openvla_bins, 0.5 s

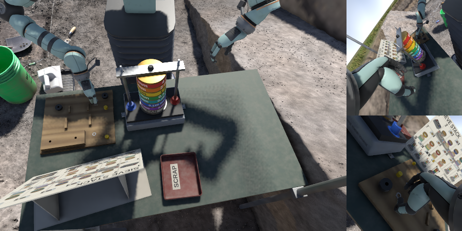R -355 -71 971, -4 46 89, 34 84 -42, 15, tips 14 20 91, 14 58 91, 5 37 63. L 167 -212 756, -4 46 89, 86 -44 26, 42, tips 13 -12 104, 18 -67 105, 3 -67 105. Base. Camera 1587, 4 -46 -89

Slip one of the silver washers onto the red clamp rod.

127 134 138 128 128 128 48 128 128 128 128 128 128 128 128 128 128 128 128 128 128 128 133 128 128 128 128 128 128 128 128 128 128 128 128
